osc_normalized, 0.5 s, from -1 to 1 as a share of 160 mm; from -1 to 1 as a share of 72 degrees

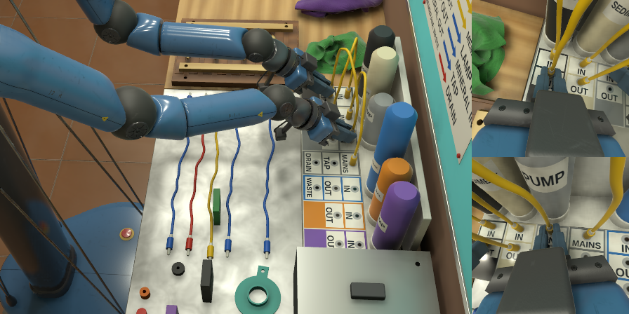R 712 70 63, 74 20 -65, 27 -96 0, 12. L 669 210 63, 76 6 -65, 8 -100 0, 11. Base. Camera 528 -812 1111, -5 61 -79, 100 6 -2

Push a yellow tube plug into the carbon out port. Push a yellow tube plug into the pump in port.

[-0.001, -0.003, -0.151, -0.009, 0.027, 0.001, 1.00, -0.006, 0.002, -0.149, 0.000, 0.029, -0.001, 1.00, 0.000, 0.000, 0.000]
